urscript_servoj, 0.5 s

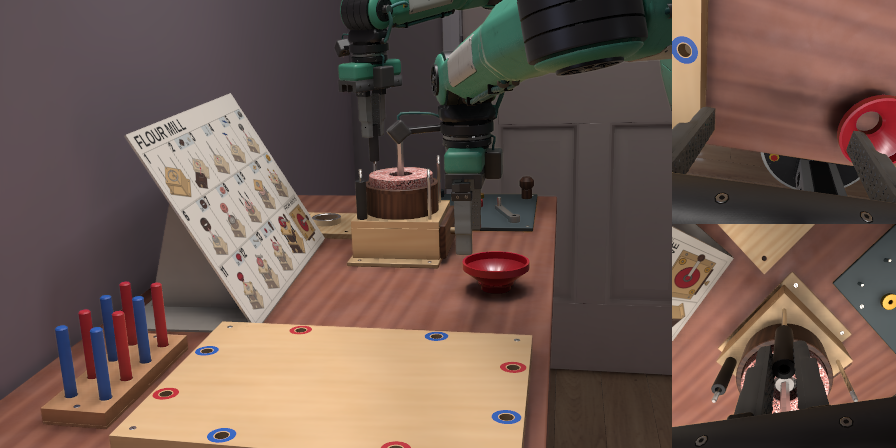R joints 99 30 -100 90 -82 84 -85, 632 -122 1007, 0 0 -100, -58 -81 0, 17. L joints 99 59 -112 130 -96 76 -109, 428 249 925, 0 0 -100, -1 -100 0, 110. Torso joints 639. Base. Camera 317 1379 1253, 24 -93 -26, -97 -24 -6
servoj([1.7297, 0.5159, -1.7515, 1.5731, -1.4326, 1.4670, -1.4808]) # right
rq_move(216) # right
servoj([1.7246, 1.0243, -1.9536, 2.2760, -1.6739, 1.3283, -1.9036]) # left
rq_move(0) # left
set_torso([0.639])
set_base([0.000, 0.000, 0.0000])

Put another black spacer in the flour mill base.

servoj([1.6351, 0.5102, -1.7891, 1.5689, -1.5137, 1.3819, -1.4713]) # right
rq_move(255) # right
set_base([0.000, 0.000, 0.0002])
